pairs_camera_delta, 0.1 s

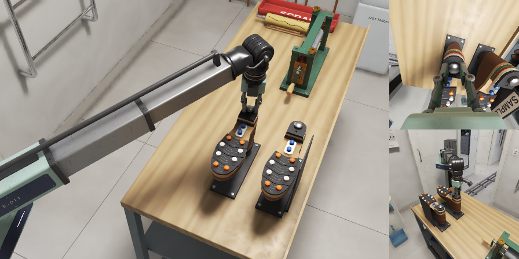R 178 -72 1375, 1 66 75, 99 11 -11, 24. Base. Camera 1210, -1 -66 -75

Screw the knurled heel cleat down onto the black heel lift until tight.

position x=+0 y=+0 z=+0 rotation rx=+0.0 ry=+0.6 rz=+0.7 grip=-9 | base forward=+0 left=+0 turn_left=+0.0
